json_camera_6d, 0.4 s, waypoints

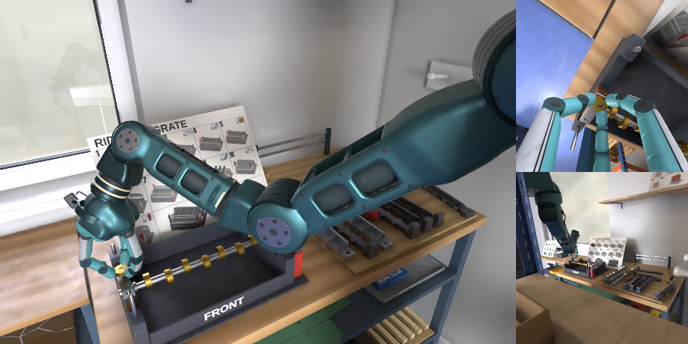R -251 175 648, 2 88 47, 85 -26 46, 18, tips 0 -19 151, 13 8 151, -14 8 152. Base. Camera 562, -1 -89 -46
{"arm": {"position": [-0.251, 0.175, 0.648], "rotation": [-0.534, -0.386, 0.752, 0.845, -0.263, 0.465], "gripper": 0.018, "thumb": [0.000, -0.019, 0.151], "index": [0.013, 0.008, 0.151], "middle": [-0.014, 0.008, 0.152]}, "base": [0.000, 0.000, 0.000]}

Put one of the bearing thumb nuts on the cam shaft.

{"arm": {"position": [-0.253, 0.175, 0.647], "rotation": [-0.165, -0.459, 0.873, 0.986, -0.092, 0.138], "gripper": 0.020, "thumb": [0.000, -0.021, 0.151], "index": [0.014, 0.008, 0.151], "middle": [-0.015, 0.008, 0.152]}, "base": [0.000, 0.000, 0.000]}
